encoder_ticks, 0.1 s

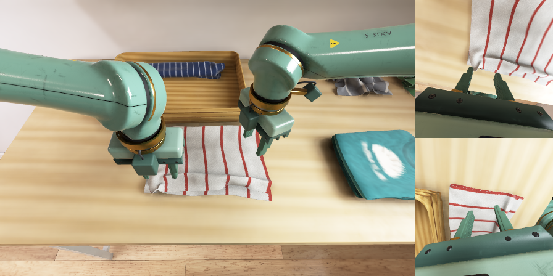R joints 110 32 -103 113 -117 95 -63, 460 -109 853, -1 -1 -100, -91 -42 1, 46. L joints 106 32 -97 129 119 -102 129, 380 96 860, 0 0 -100, 0 -100 0, 47. Torso joints 215. Base. Head 0 54. Camera 195 0 1238, 58 0 -81, 0 -100 0
3304,2408,872,3330,721,3128,1329,46,3251,2416,945,3520,3401,890,3514,47,215,0,0,2048,2048,2667

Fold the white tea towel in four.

3313,2372,863,3265,744,3118,1197,46,3252,2400,944,3513,3400,893,3522,47,215,0,0,2048,2048,2666
